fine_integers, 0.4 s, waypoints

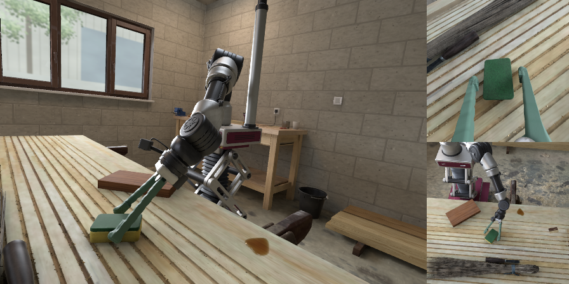R 687 390 778, 60 -27 -76, -42 -91 -1, 96. Camera 872 853 1037, -69 -71 -14, -72 68 9
68684,39044,77789,27551,-6075,10273,9600

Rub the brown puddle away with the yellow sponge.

68798,39021,77612,27573,-6059,10306,9600
